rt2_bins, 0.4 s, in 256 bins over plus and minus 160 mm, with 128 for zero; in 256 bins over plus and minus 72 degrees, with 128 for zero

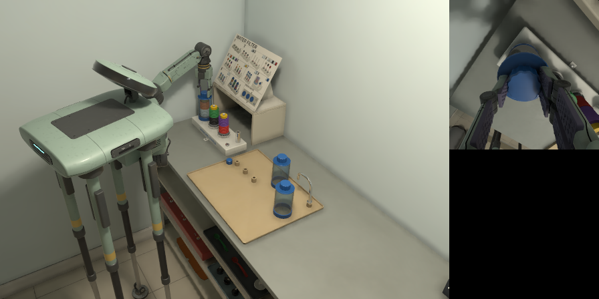R 765 242 207, 0 -1 -100, 42 -91 1, 42. Base. Camera -617 -1264 1243, 59 57 -57, 70 -72 0

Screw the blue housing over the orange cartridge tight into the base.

0 128 128 128 128 128 128 141 128 128 128
